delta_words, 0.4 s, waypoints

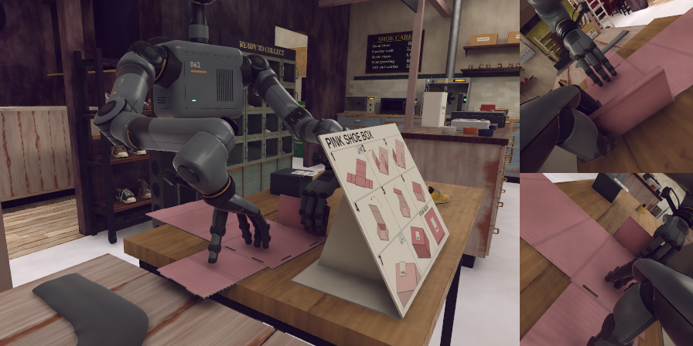R -49 299 680, -1 100 -2, 63 2 77, 96, tips 17 -13 122, 29 106 123, 6 108 124, -18 107 121. L 133 294 815, -8 99 -8, 64 11 76, 6, tips 17 -39 122, 25 -61 125, 6 -63 123, -14 -63 120. Base. Camera 1119, 0 20 98, 100 -1 0

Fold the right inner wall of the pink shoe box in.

R down 8 near 1 tipnear 1 tipleft 1t500500500i500500500m500499501r500500500 L down 3 near 3 tipaway 2 tipright 2 close 2t500499500i500503499m500499500r500501500
